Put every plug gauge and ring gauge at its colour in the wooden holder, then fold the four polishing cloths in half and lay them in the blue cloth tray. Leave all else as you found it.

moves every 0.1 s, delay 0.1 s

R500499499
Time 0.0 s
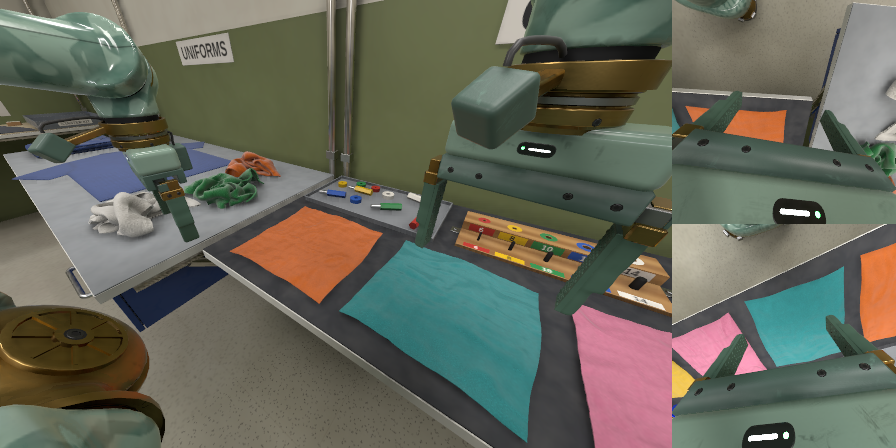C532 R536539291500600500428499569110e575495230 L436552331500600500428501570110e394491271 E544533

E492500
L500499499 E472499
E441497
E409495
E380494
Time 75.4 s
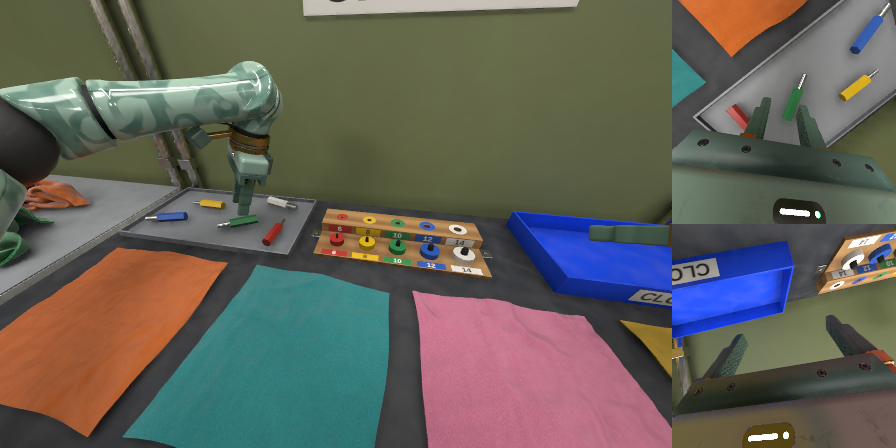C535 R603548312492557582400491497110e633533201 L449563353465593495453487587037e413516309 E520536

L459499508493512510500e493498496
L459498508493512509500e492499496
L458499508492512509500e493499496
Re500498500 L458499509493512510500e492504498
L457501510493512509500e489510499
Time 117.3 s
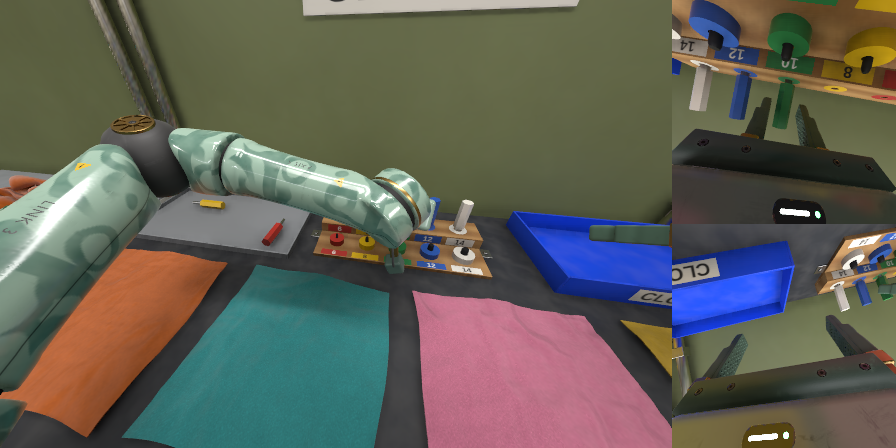C535 R603548312492557582400491497110e633532200 L536563350534550580408500539036e446524317 E520536

L491490483499501501500
L488490484498501502500
L483493489497503505500
L479495495496505508500
L474499502494506511500
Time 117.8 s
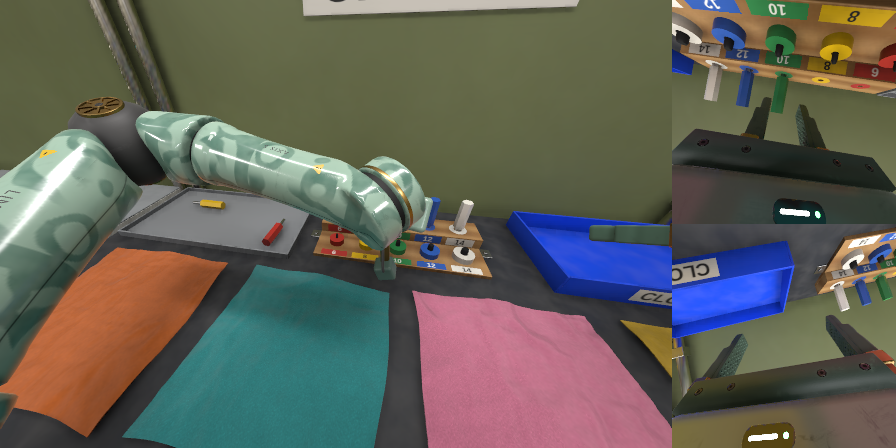C535 R603548312492557582400491497110e633532200 L530558342534553578409498541036e441519316 E520536

L471502507493507513500
L470503509493508514500e472497495
L470503510493508513500
L471503510493507513500
L471503510493507514500
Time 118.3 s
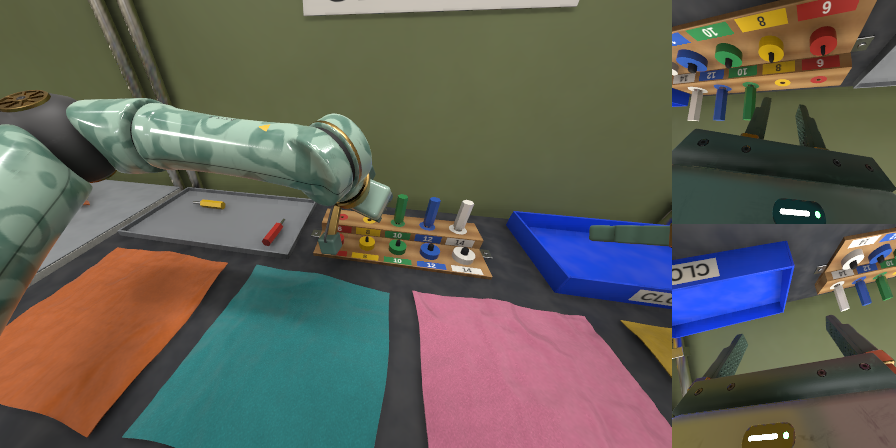C535 R603548312492557582400491497110e633532200 L515559345530569566418483554036e426518314 E520536

L471502510493508514500
L470502509493508514500
L470503509493508514500
L470503509493507513500
L470502510493507513500
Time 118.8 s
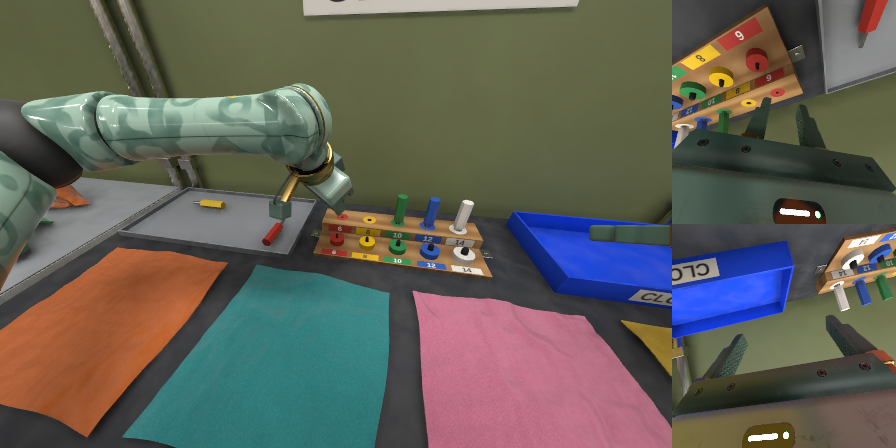C535 R603548312492557582400491497110e633532200 L497561351518584551434471570036e415519311 E520536

L470501510493507514500
L470501510493508514500
L470502509493508513500
L469502510493507514500
L469501510493507514500
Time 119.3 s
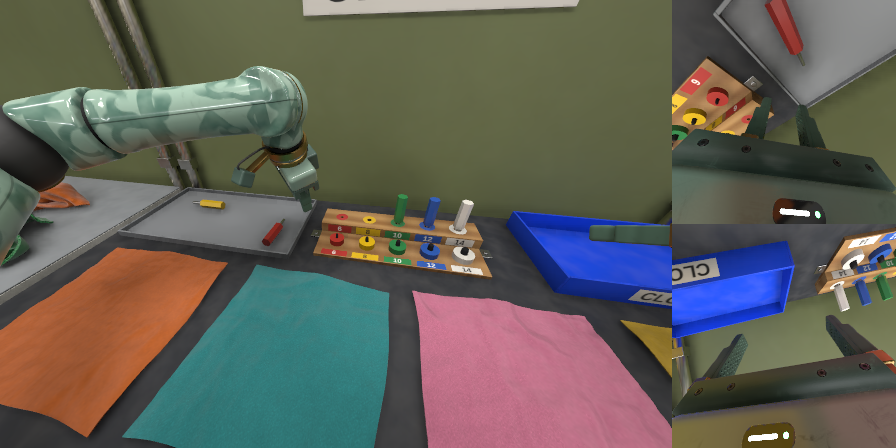C535 R603548312492557582400491497110e633532200 L483562356504592539451468581036e412519310 E520536

L470501510493508514500
L469501510493508513500
L469501510493507513500
L469501510494507514500
L470500510494507514500
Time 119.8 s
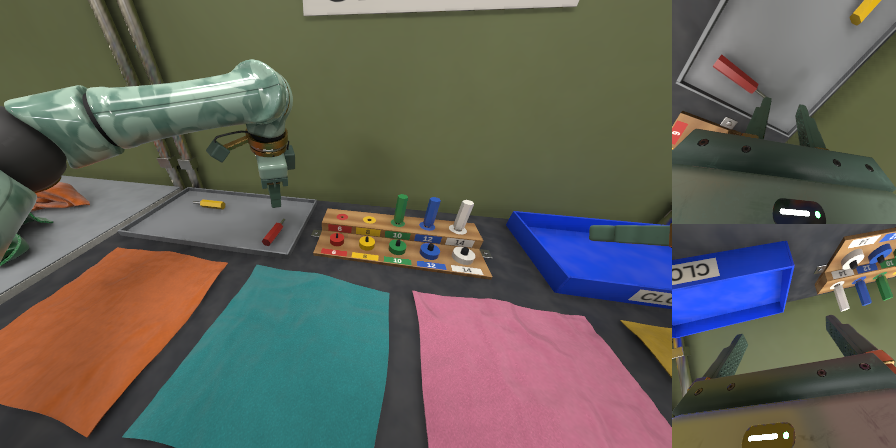C535 R603548312492557582400491497110e633532200 L464563363483595526474470592036e413519310 E520536

L470500510493507514500
L469500510493508514500
L469501510493508514500
L468500511494508514500
L468499511493508514500
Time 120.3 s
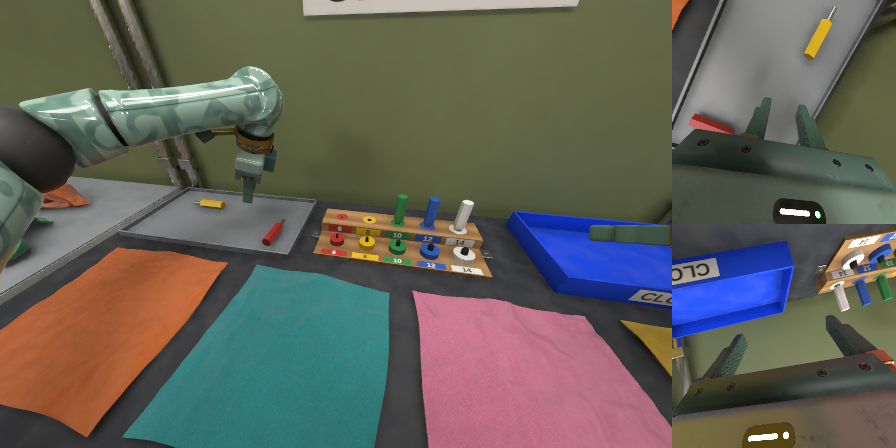C535 R603548312492557582400491497110e633532200 L449564368464591518493478597036e414520311 E520536

L466500511493508514500
L466502511493508514500
L468505510494507513500
L472506509495506511500
L476508507496505509500
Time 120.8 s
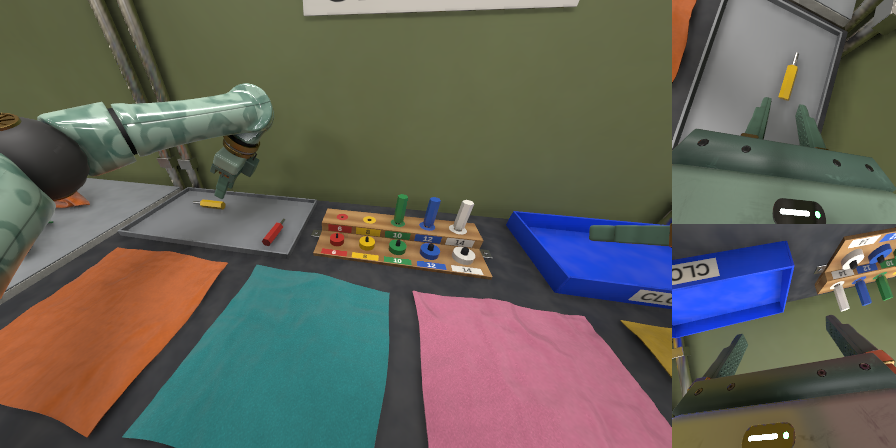C535 R603548312492557582400491497110e633532200 L432565375444582514511491599036e415523312 E520536

L479508505497504508500
L484507503498504506500
L489505502498503504500
L494502501
hold
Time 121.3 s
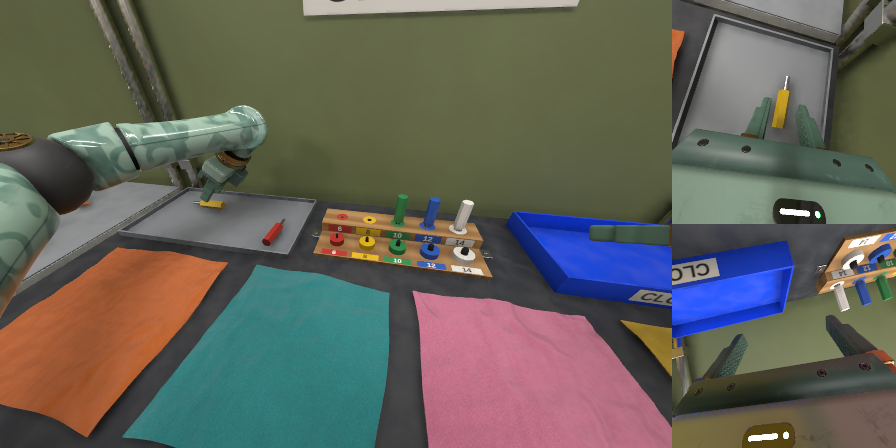C535 R603548312492557582400491497110e633532200 L421569378435575513520500598036e413528312 E520536

hold
hold
L499502500
L498506500
L498508500500499500500
L499509500
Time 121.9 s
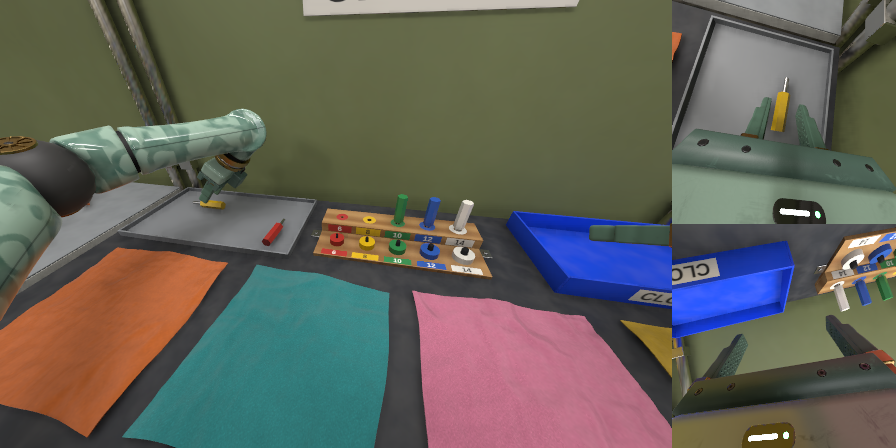C535 R603548312492557582400491497110e633532200 L421571378435575513520500598036e413529312 E520536

L500509499
L499509499
L499508499
L500505500
hold
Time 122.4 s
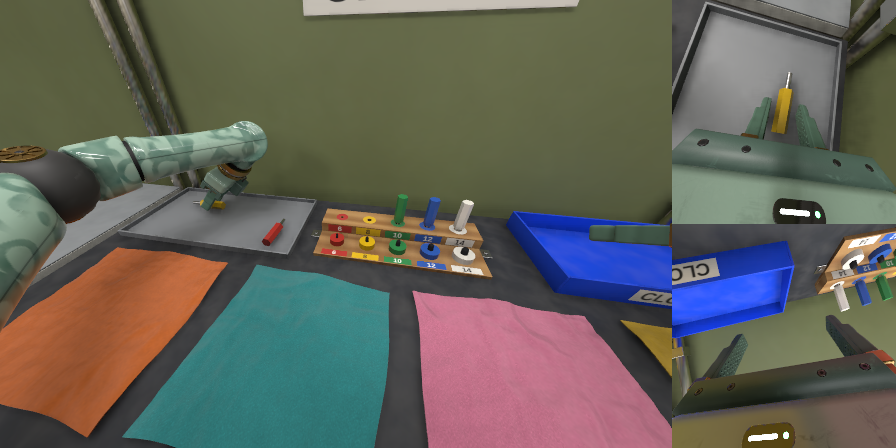C535 R603548312492557582400491497110e633532200 L420576378434574513519500598036e412532313 E520536

L500500499
L500500499500500500464
hold
hold
hold
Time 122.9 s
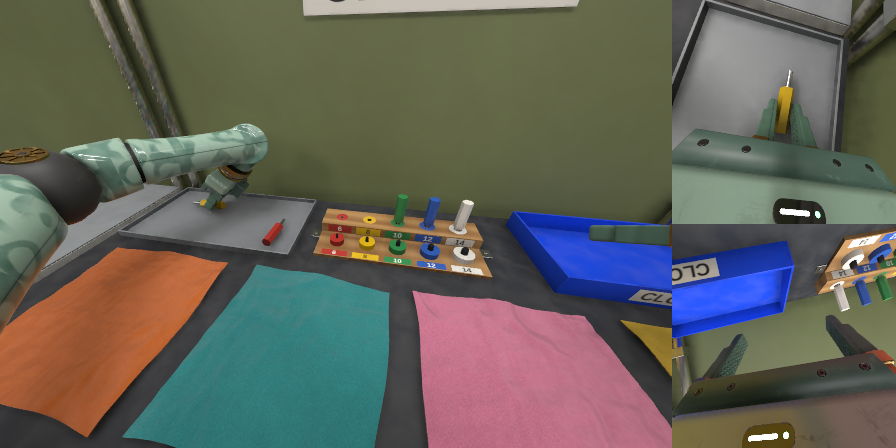C535 R603548312492557582400491497110e633532200 L420577378434574513519500598020e413532313 E520536

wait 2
L500496499
L500493499
L500490499501499499500
L500487500501498498500
L500479500503497496500
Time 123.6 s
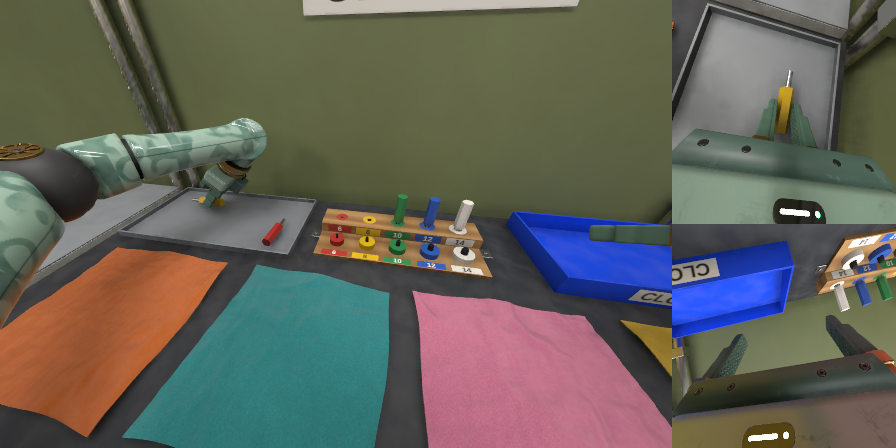C535 R603548312492557582400491497110e633532200 L420574378435575512518499598020e412531312 E520536

L502473499504495493500
L506475497505494491500
L512482496505493491500
L519487495506492490500
L524491493506491488500
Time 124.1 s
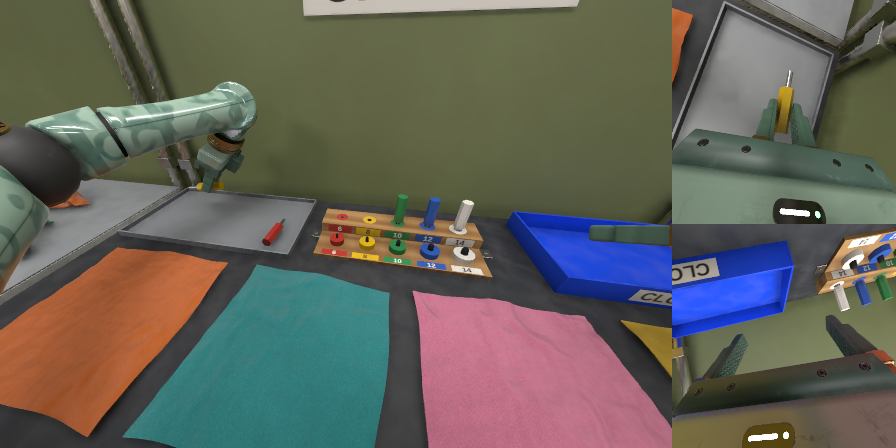C535 R603548312492557582400491497110e633532200 L426562377446583513505488599020e412523311 E520536

L528494492507491487500
L529496492507491487500
L529497492507491487500
L528497492507490487500
L528496493507491487500
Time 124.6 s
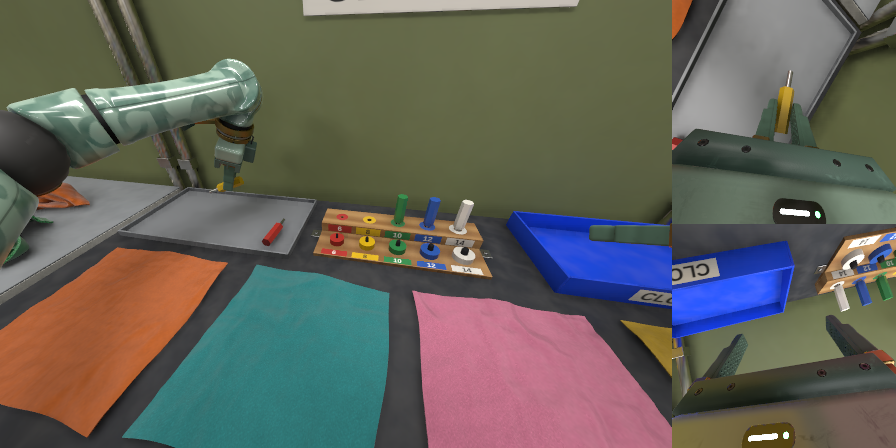C535 R603548312492557582400491497110e633532200 L441560373465592517483476596020e412520310 E520536

L528496493506492488500
L528497493506491488500
L527496493507491488500
L527496493507491487500
L528496493506491487500
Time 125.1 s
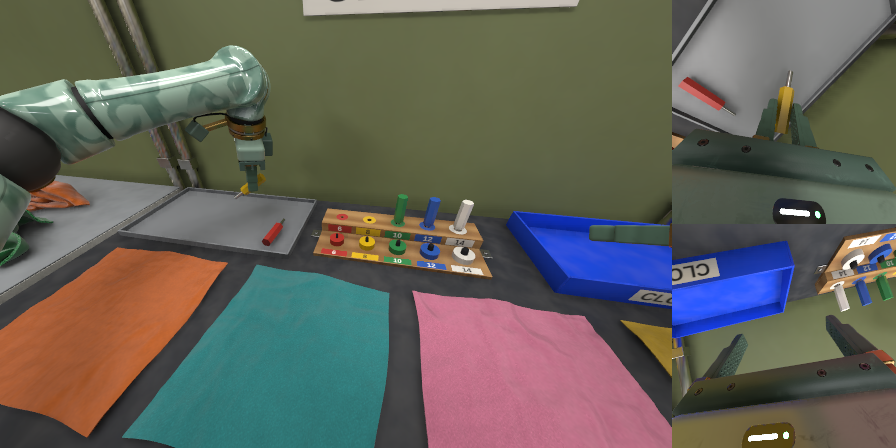C535 R603548312492557582400491497110e633532200 L455559369481595524464471589020e411519309 E520536

L528496493506492488500
L528495493507492488500
L527495493507491488500
L527495493507491487500
L528495493507491487500e499496499
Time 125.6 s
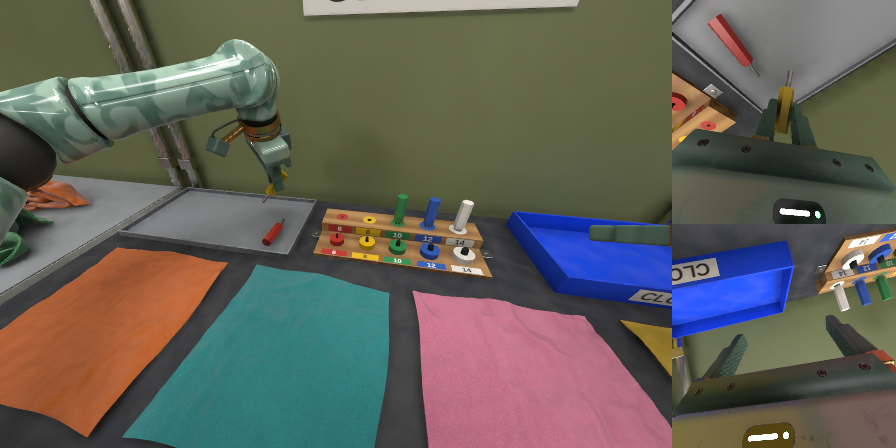C535 R603548312492557582400491497110e633532200 L470557366498594534443471577020e411519309 E520536

L527496494507492488500
L528495494507492488500
L528495493506491488500
L527495493506491488500
L527495494507492488500
